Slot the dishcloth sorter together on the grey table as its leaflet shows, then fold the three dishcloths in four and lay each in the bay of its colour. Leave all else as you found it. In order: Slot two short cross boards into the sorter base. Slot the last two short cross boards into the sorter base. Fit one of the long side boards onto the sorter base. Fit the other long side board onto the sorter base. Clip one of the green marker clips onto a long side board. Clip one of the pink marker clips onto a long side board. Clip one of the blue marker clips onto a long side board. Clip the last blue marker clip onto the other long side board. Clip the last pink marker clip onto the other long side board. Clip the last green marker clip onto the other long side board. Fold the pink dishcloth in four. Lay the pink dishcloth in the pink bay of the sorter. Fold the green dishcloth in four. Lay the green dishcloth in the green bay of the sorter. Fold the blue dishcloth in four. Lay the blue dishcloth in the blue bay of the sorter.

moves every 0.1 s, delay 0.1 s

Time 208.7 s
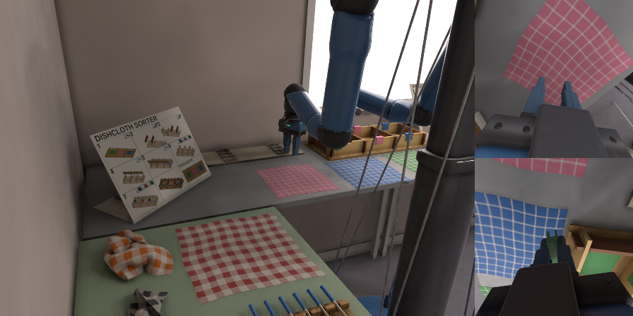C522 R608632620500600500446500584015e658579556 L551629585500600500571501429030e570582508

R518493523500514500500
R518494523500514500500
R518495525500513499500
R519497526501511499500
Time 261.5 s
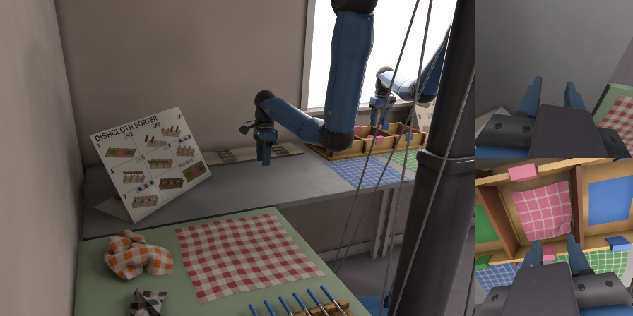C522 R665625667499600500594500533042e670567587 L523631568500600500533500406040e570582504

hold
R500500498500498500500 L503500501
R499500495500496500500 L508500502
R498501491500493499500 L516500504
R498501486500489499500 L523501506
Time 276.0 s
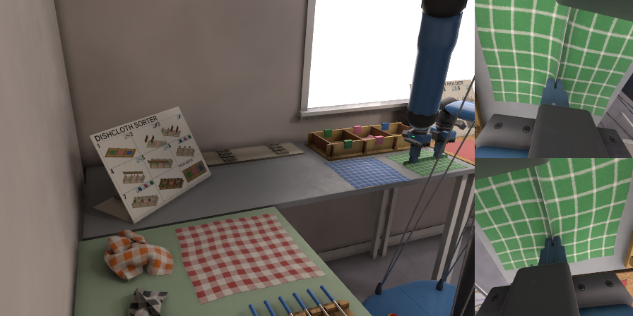C522 R721650630500600500466500594002e745582554 L689650618500600500534500406002e652579548

R496480506 L495480506499500501500
R495480508499500500500 L495480509
R494481511 L494481511
R492482512 L493482512
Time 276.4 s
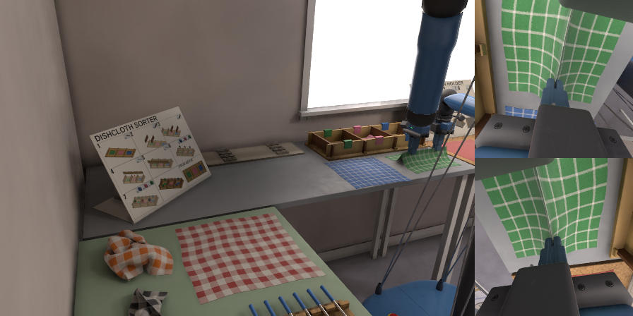C522 R719640634500600499466501594002e743582558 L686640623500600499534500406002e652578551

R492483512 L492483513
R492484513 L491484513500501500500
R491485514 L491485514
R491486515 L491486515
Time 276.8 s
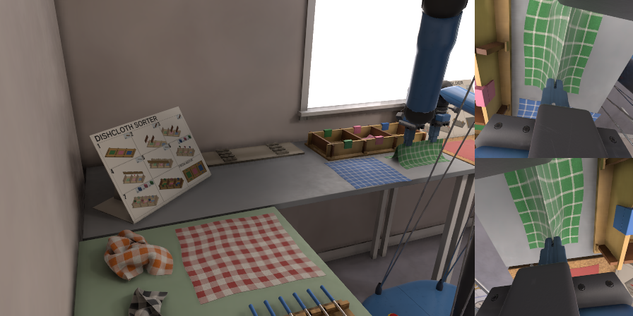C522 R716634640500600499466501594002e741582565 L683634628500600499534500406002e652577555

R490487516 L490487516
R490488517 L490488516
R490488517500501500500 L490488517
R490488516 L489488517
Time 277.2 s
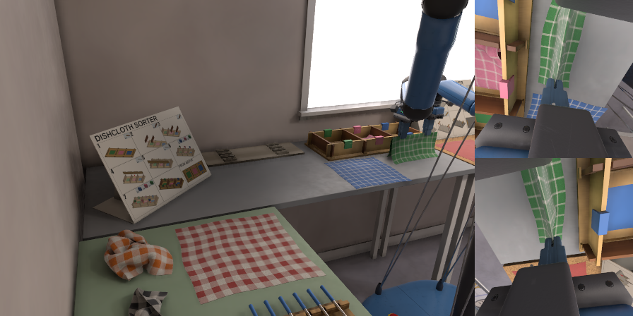C522 R711628647500600499466501594002e738582573 L679629635500600499534499406002e653575560

R490488515 L490488516
R491489514 L491490513
R493492511 L493492510
R496495507 L496495507
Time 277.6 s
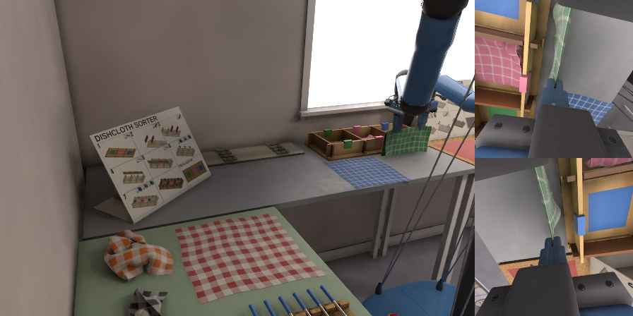C522 R708624653500600499467501594002e735580580 L675624641500600499534499406002e652572565

R498497504 L498497504
R499498501 L499498502
hold
R500500500
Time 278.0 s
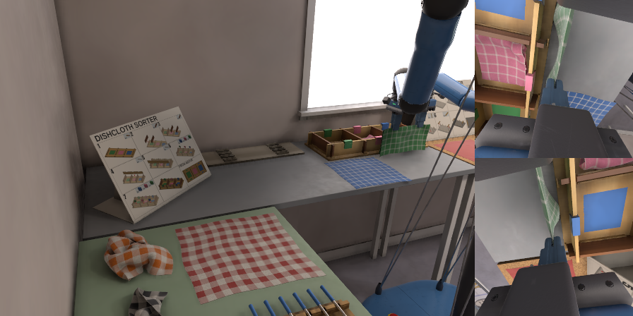C522 R707623654500600499467501594002e735580581 L674623643500600499534500406002e652572567

L500500499
hold
hold
hold
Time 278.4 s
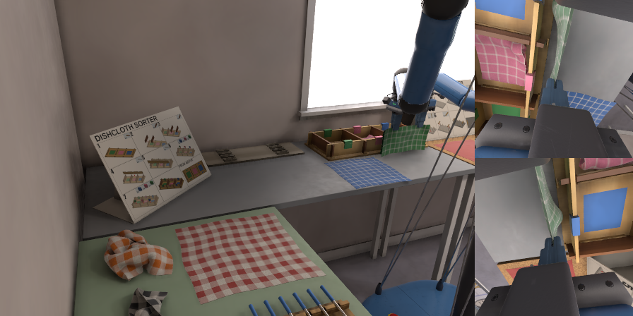C522 R707623654500600499467501594002e735580581 L674623643500600499534500406002e652572567

hold
hold
hold
R501501498501500500500 L500501498501500500500
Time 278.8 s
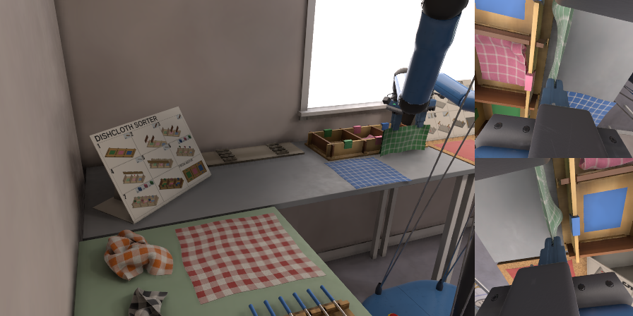C522 R707623654500600499467501594002e735580581 L674623643500600499534500406002e652572567

R501502496502500501500 L501502496
R502504492503500501500 L503505493503500501500
R504506489504500501500 L504507490504501502500
R505509486505500502500 L505508486505501502500
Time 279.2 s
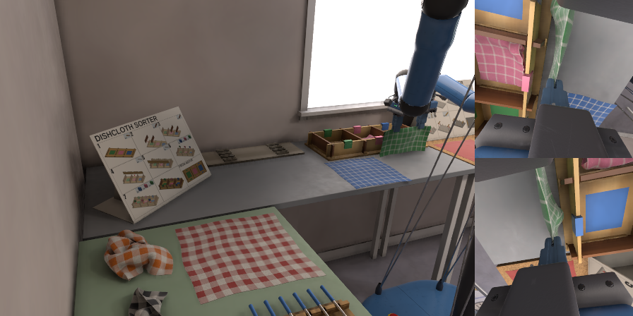C522 R708625651499600504467496594002e737581576 L675626640498600503533504406002e652574562

R505509485506500502500 L506509485506500501500
R506509484506500502500 L506509484506500502500
R506508484506500503500 L506508483506500502500
R506508484506500503500 L506508484507500502500
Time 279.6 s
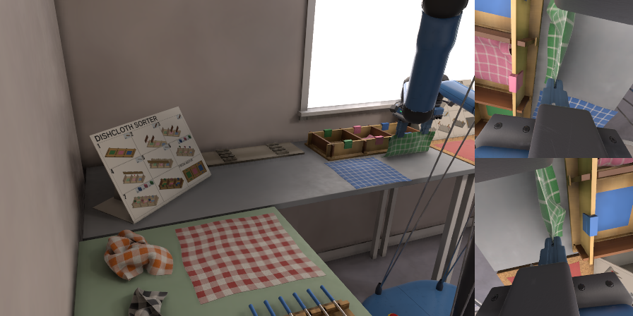C522 R710629644495599512467487593002e742582563 L678629633496599512533513406002e651578552

R506508484507500502500 L506508484507500502500
R506508484507500502500 L506509484506500503500
R506509484507500503500 L506510484506500503500
R505511485507500503500 L505511485507500502500
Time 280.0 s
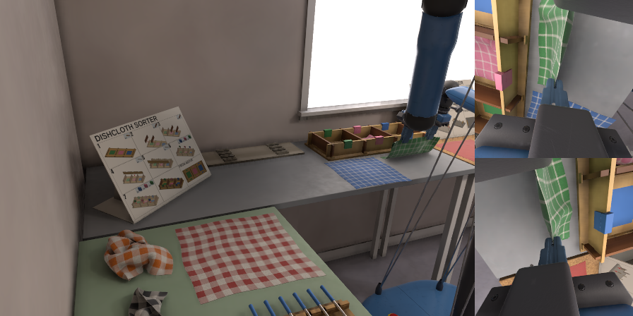C522 R713633637492597522468476592002e747581550 L681633626492597522532524408002e649581542

R505512486507500502500 L505511486507500502500
R505513487507500502500 L505513487507500502500
R505513488507500503500 L504514488507500502500
R504514489507500503500 L504515489507500503500
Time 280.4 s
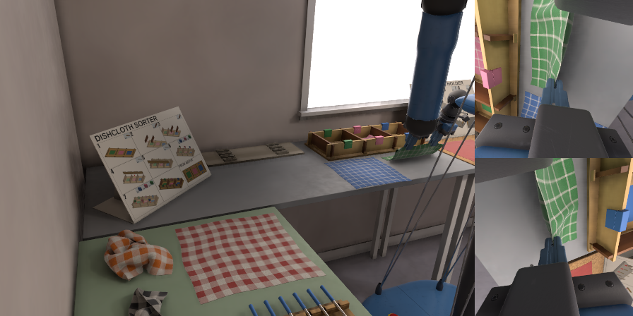C522 R715639632488594532469466588002e752579539 L682639620489594532531534411002e646582534

R504515489507500502500 L504515490507500503500
R504516490506500502500 L504516490506500502500
R503516492505500502500 L503516491505500501500
R502515493 L502514493
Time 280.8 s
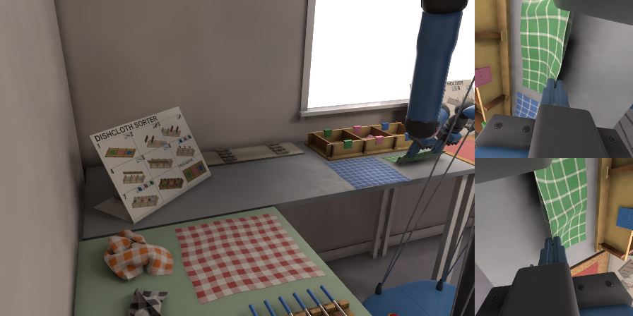C522 R716646627485590541470457585002e755576531 L684646616485590541530543415002e643582530

R502512494 L502511495
R501508496 L501508497
R501504499 L501505498
R500502499
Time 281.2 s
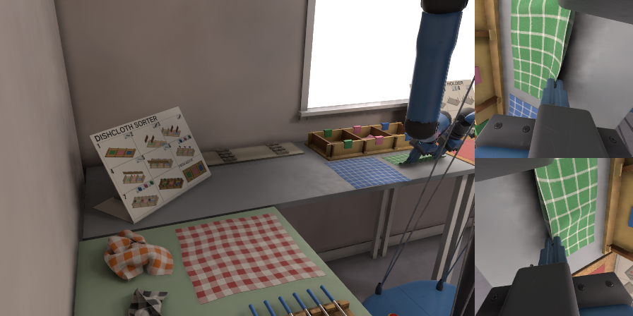C522 R717650626485590541470456585002e755576530 L685650614486590541530544415002e643582529

hold
hold
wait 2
R500499500500500500510 L500499500500500501510
R501498500500500500522 L500498500500500501522
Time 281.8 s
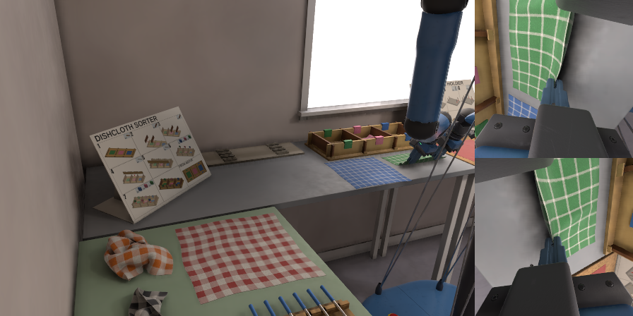C522 R717650625485590541470456585002e755576530 L685650614486590541530544415002e643582529

R501498500 L500497500
R500497500501500500528 L500497500500500500525
R500497500 L500498499
L500498499
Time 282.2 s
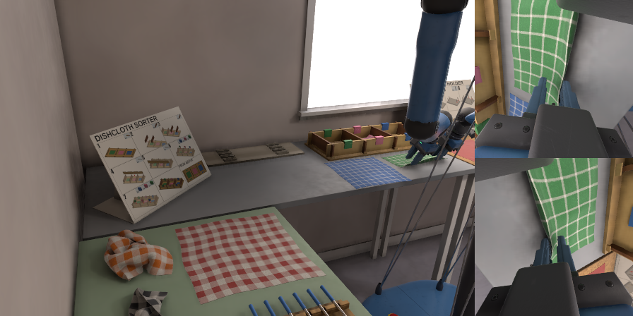C522 R717649625485590542470456584029e756575530 L685649614485590541530544415030e643582529

R500499500
hold
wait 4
L499500500
hold
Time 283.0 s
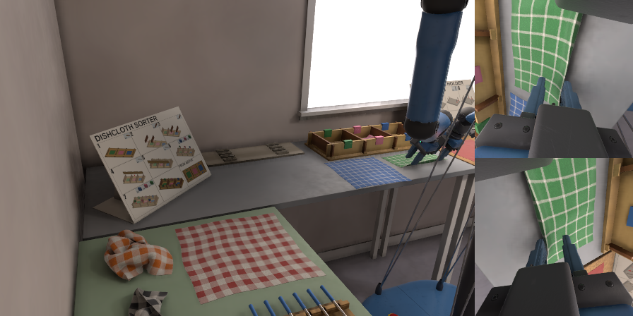C522 R717649625485590542470456584030e756575530 L685649614485590541530544415030e643582529

hold
hold
R500499500499500500500 L500495500499500499500
R501497500 L501490500497500498500
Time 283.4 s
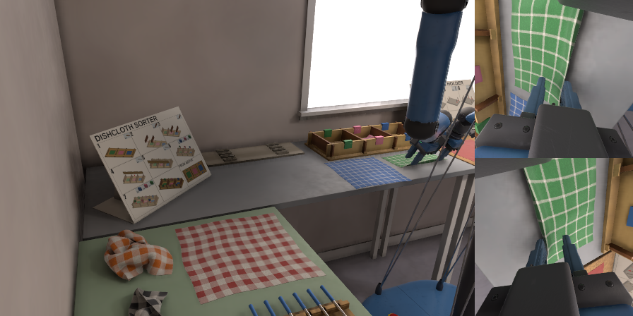C522 R717649625485590541470456585030e756575530 L684648614485590541530543415030e643582529

R501494500498500500500 L501483500494500497500
R501492500497500499500 L501478501492499496500
R502491501497500499500 L501481504492494496500
R503490502497500499500 L501487507494488496500
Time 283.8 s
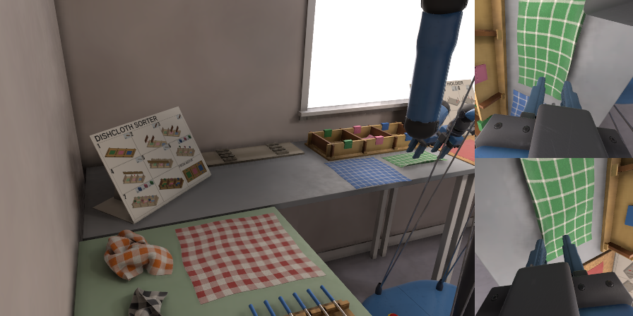C522 R718645625486591538469459586030e755576530 L685640615489595531535533412030e645582532

R503490502496500499500 L501492508496486495500
R503491502496500499500 L502494508496486495500
R503492502496500498500 L502494507496486495500
R504492502496500498500 L502494508496486495500
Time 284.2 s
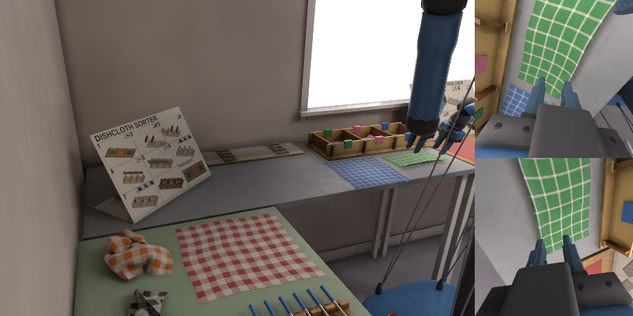C522 R719641626488594533469465588030e753577532 L686637618491597522556524420030e648581537

R505493504496500499500 L501494508496486495500
R505495504496500499503 L502494508496486495500
R506496505496500498500 L503495508496486495500
R507496505496500498500 L503496506497486496503
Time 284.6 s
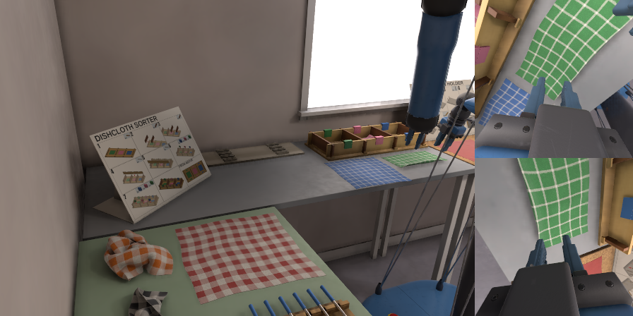C522 R721639628490596527468471590030e750578536 L687635621494599515573514433030e651580543

R507497505496500498500 L503497505498486497500
R506497506496500499500 L504499504498486498504
R507497506496500499500 L504500504498485498500
R507497506497501498503 L505500504499485498504
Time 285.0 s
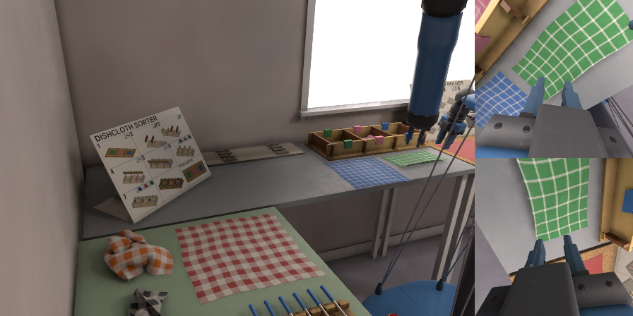C522 R725638631491597521467477592033e747580540 L688634623495599510586509451034e652579547

R507497506497500498500 L505500504499485498500
R507497505496500499500 L505499504499485498500
R507496506496500499500 L504499503499485499500
R507497506496500498500 L504499504499485499504
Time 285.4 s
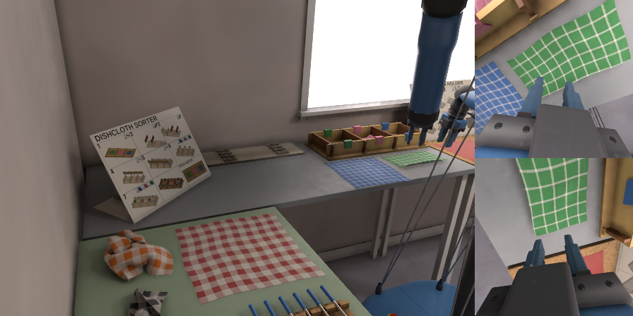C522 R728636633493599516467483593036e745581545 L690634625495600508596507472036e654578551

R507497506496500498500 L505500504498485498500
R507497505496500498503 L504500504498485498500
R507497506496500498500 L505500504499485498500
R507497506496500499504 L505500503499485498503
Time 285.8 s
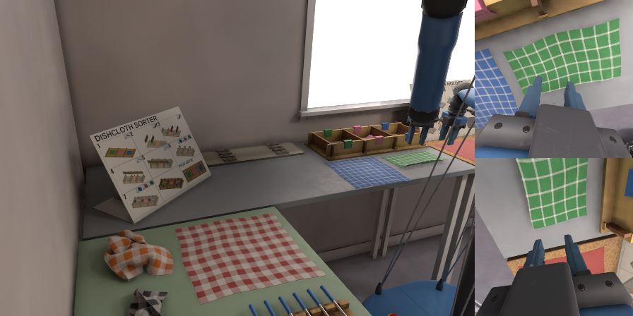C522 R731635636496599510467490594039e744582551 L692634627497600504600503495040e656576554

R507496506496500499500 L505500503499485499500
R507496505496500498500 L504499504499485499500
R507497505497500498500 L505499504499486498500
R507497506497500499500 L505500503498486498503
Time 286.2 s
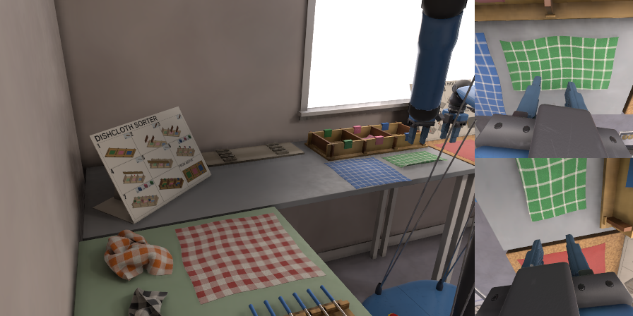C522 R734634638498600504467495594040e743582556 L694634628498600502599501517043e657575557

R506497505497500499500 L504500503499488498500
R504498503497500499500 L503500503499490499500
R503499502498500499500 L502500501499493499500
R502499501 L501499501500496499500
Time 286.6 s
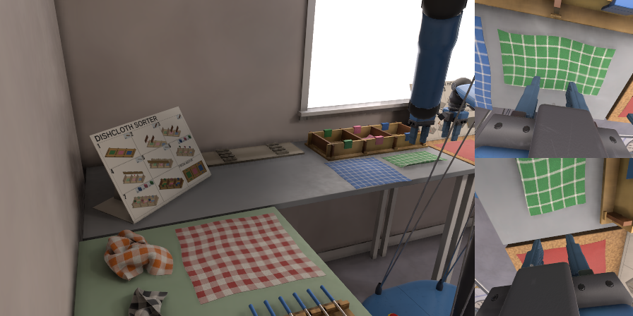C522 R736633640499600500467500594040e742582560 L696634630500600500595500532046e658574559

hold
hold
hold
L500502500
L500505500
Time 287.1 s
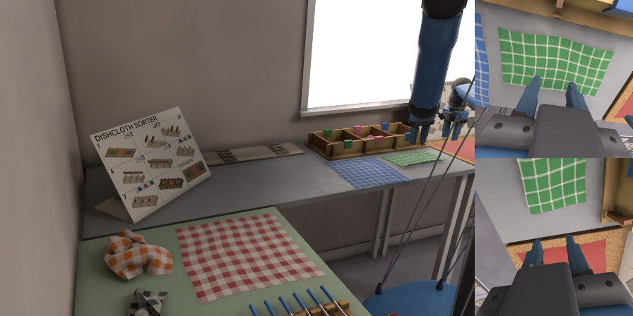C522 R736633640499600500467500594040e742582561 L696634630501600500594499534046e658574559

L500510501
L500515501
L500518502500500501500
L500520502
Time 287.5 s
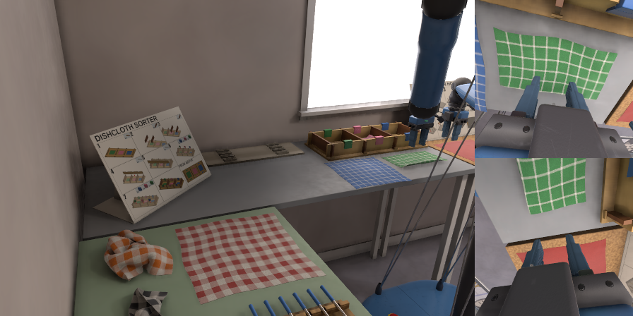C522 R736633640499600500467500594040e742582561 L696639630500600500594500533046e659574560

L501521502
L500521501
L500518500
L500514500
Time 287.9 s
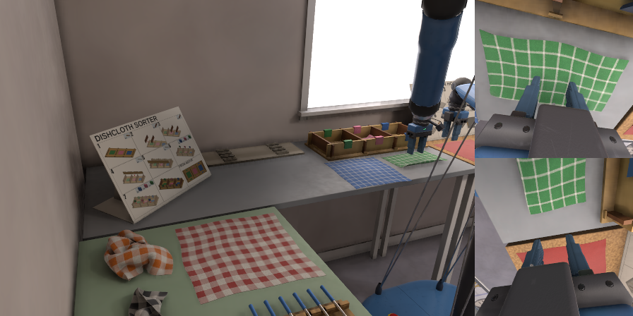C522 R736633640499600500467500594040e742582561 L696649631499600500594501533046e660573562

L500509500
L500505500
hold
hold
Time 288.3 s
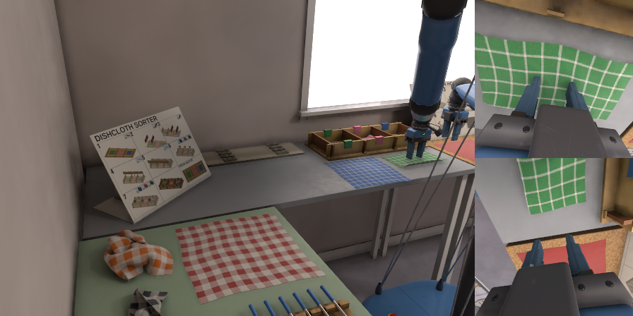C522 R736633640499600500467500594040e742582561 L696652631500600500594500533046e660572563

hold
L500501500
L500502500
L500503500
L500503499
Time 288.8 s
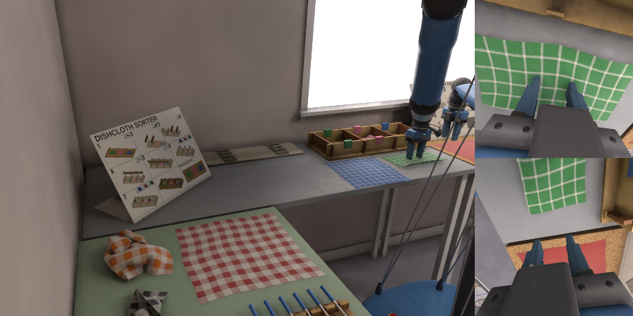C522 R736633640499600500467500594040e742582561 L696653631500600500594500533046e660572563

L500503499
L500504499
L499503499500500500495
hold
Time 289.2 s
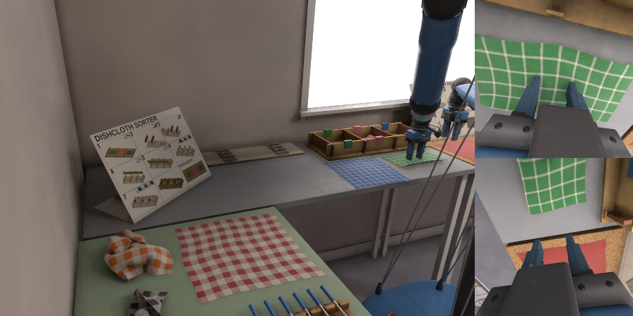C522 R736633640499600500467500594040e742582561 L696653631500600500594500533046e660572563

hold
R500500501 L500504499
L500504499499500500496
hold
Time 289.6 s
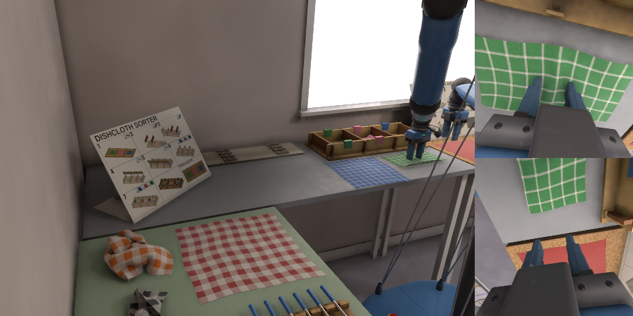C522 R736633640499600500467500594040e742582561 L696653631500600500594500533038e661572564

hold
L499503499
L499504499500500500495
hold
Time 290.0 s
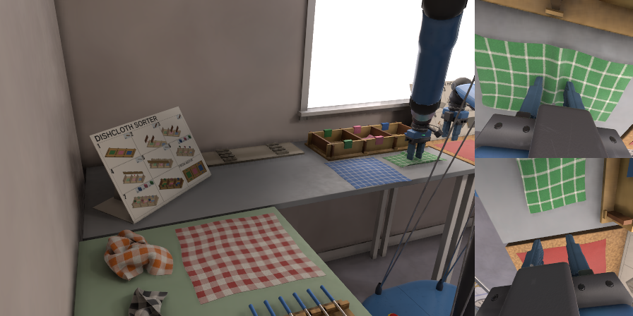C522 R736633640499600500467500594040e742582561 L696653631500600500594500533033e661572564

hold
L499503499
L499503499500500500496
hold
L499504499
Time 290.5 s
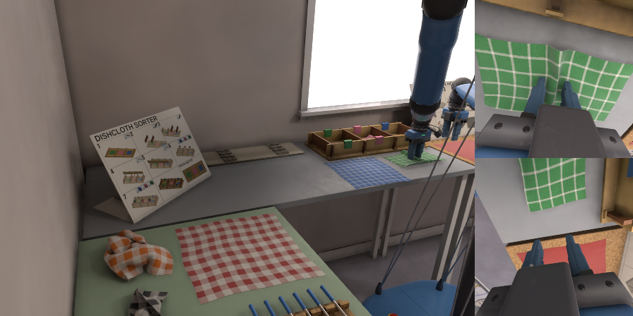C522 R736633640499600500467500594040e742582561 L696653631500600501594500533029e660572563

hold
L499503499499500501495
hold
L499504499500500500500
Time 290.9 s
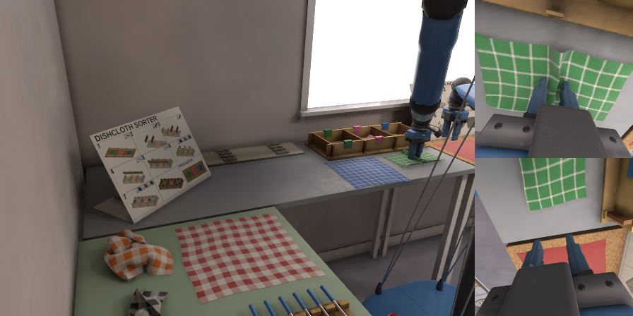C522 R736633640499600500467500594040e742582561 L696653631499600500594501533025e661572564

hold
L499503499500500500496
hold
hold
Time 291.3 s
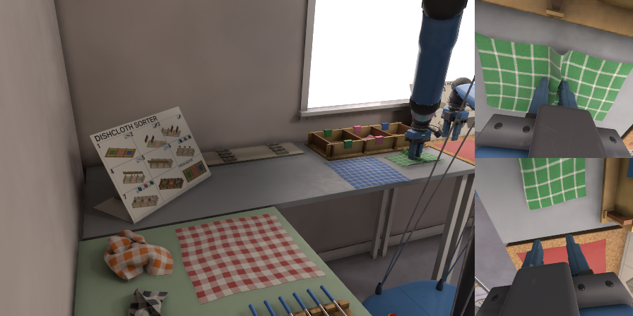C522 R736633640499600500467500594040e742582561 L696653631500600500594500533021e660572563

hold
L499503499499500500495
hold
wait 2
L499502499500500500496
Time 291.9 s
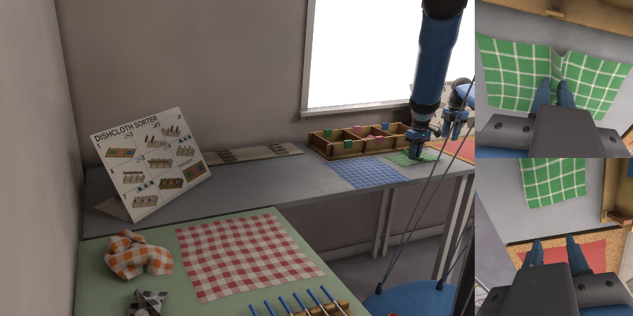C522 R736633640499600500467500594040e742582561 L696653631500600500594500533017e661572564

L499503499
hold
hold
L500503499500500501496
hold
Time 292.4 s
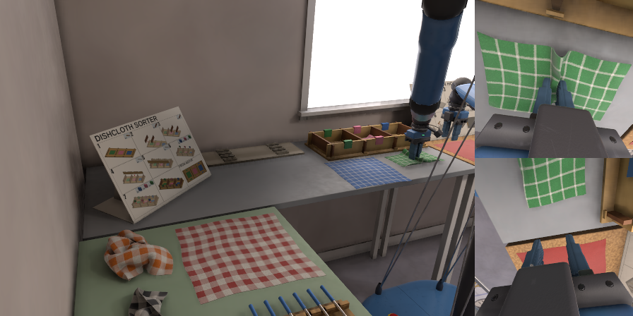C522 R736633640499600500467500594040e742582561 L696653631500600500594500533011e661572564

hold
L499502499
L499502499500500500496
L499503499
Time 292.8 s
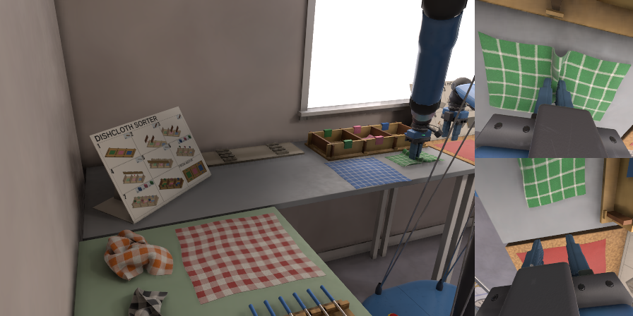C522 R736633640499600500467500594040e742582561 L696653631500600500594500533010e661572563

hold
hold
L499503499499500500490
hold
hold
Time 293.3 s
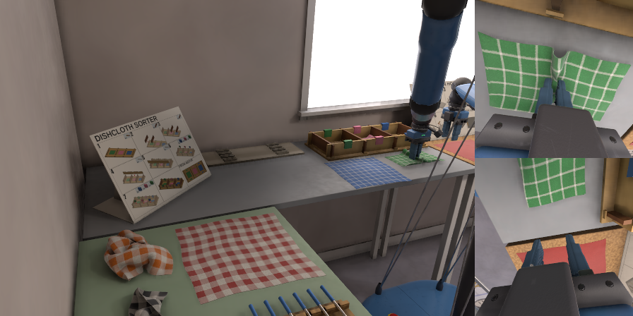C522 R736633640499600500467500594040e742582561 L696653631500600500594500533010e661572564

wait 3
L499501499
L499500499
L500499499
L500497499
L500496499
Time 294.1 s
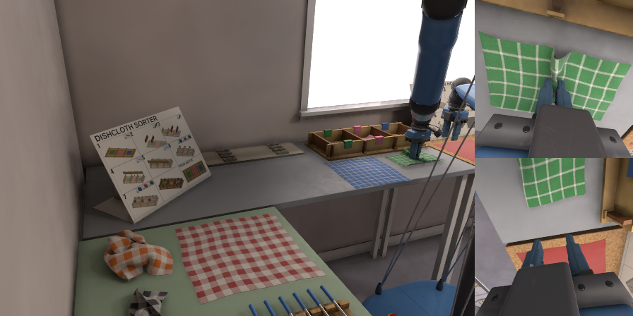C522 R736633640499600500467500594040e742582561 L696653631500600500594500533010e660572563

L500495500
L500495500
L500495500
hold
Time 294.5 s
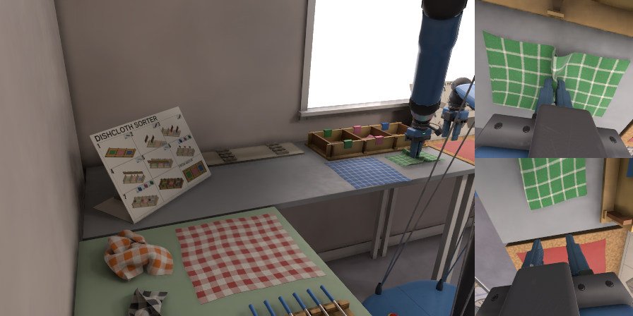C522 R736633640499600500467500594040e742582561 L696651631500600500594500533010e660572563

hold
hold
L500497500
L500494500
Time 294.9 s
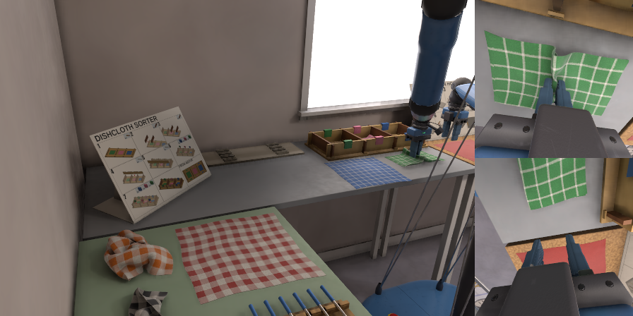C522 R736633640499600500467500594040e742582561 L696650631500600500594500533010e660572562

L500490500
L500485500
L500481500
L499479500
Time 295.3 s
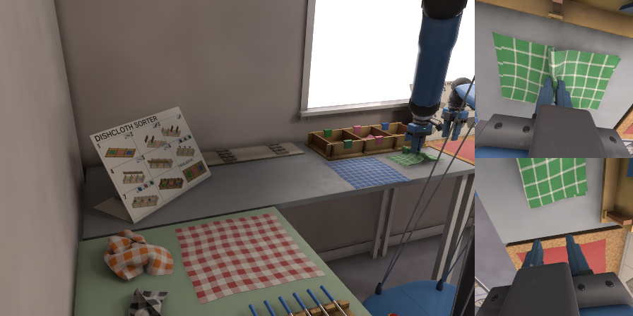C522 R736633640499600500467500594040e742582561 L696643631500600500594500533010e659573561

L499478501
L498478501
L497478502
L495479503
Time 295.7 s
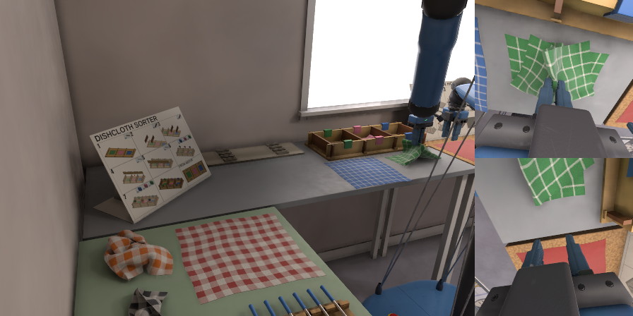C522 R736633640499600500467500594040e742582561 L695634632500600500594500533010e659574561

L494480504
L492481504
L489483505
L487485505
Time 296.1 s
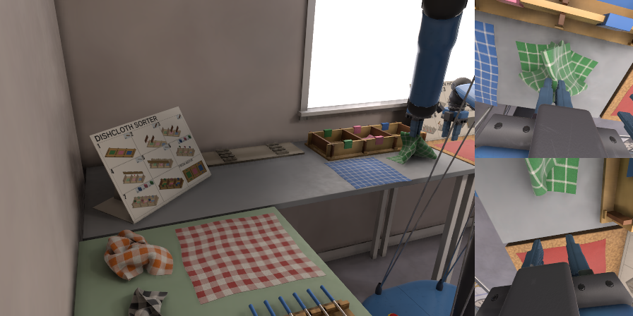C522 R736633640499600500467500594040e742582561 L692626634500600500594500533010e658573562

L485486506
L484487506
L485490505
L489492504
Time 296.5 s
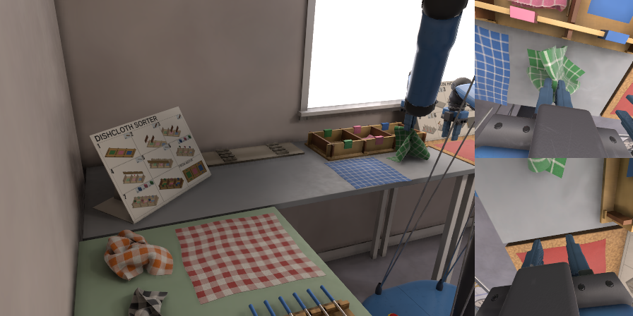C522 R736633640499600500467500594040e742582561 L684620636500600500594500533010e656573563

L493495503
L496497502
L498498500
L499499500
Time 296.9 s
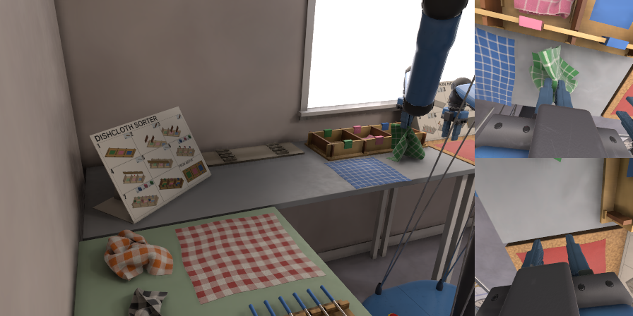C522 R736633640499600500467500594040e742582561 L683619637500600500594500533010e655573563

hold
hold
hold
hold
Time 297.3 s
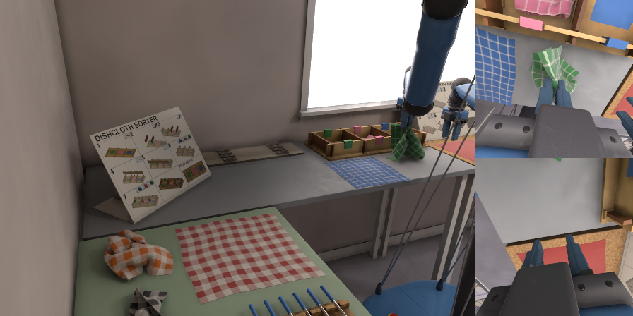C522 R736633640499600500467500594040e742582561 L683619637500600500594500533010e655573563

hold
hold
L502500499
L503501498
